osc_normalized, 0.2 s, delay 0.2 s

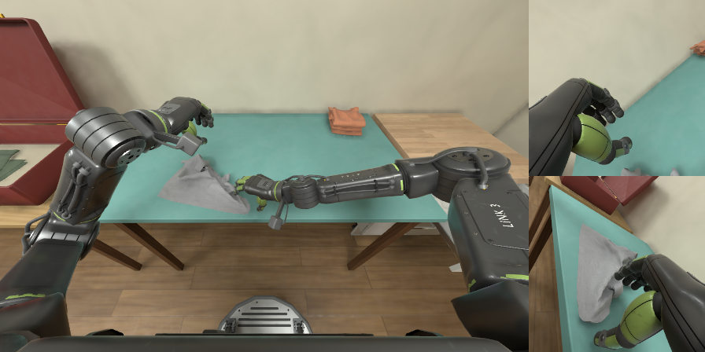R 437 54 871, 19 32 -93, 47 80 37, 79, tips 15 1 125, 21 95 126, 4 95 125, -12 94 122, -28 94 107. L 483 150 1108, 51 -13 -85, -82 21 -53, 29, tips 15 -25 125, 21 -69 125, 4 -69 125, -12 -69 121, -28 -71 109. Base. Head 0 48. Camera 102 1 1365, 67 0 -74, 0 -100 0

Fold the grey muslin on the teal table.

[-0.013, -0.015, -0.005, -0.028, 0.014, 0.014, 0.04, 0.000, 0.046, -0.002, -0.001, -0.038, -0.001, 0.000, -0.042, 0.000, 0.000, -0.035, 0.000, 0.003, -0.027, 0.001, 0.000, 0.000, 0.000, 0.000, 0.000, 0.000, 0.40, 0.000, 0.000, 0.000, 0.000, 0.000, 0.000, 0.000, 0.000, 0.000, 0.000, 0.000, 0.000, 0.000, 0.000, 0.000, 0.000, 0.000, 0.000, 0.000, 0.000]
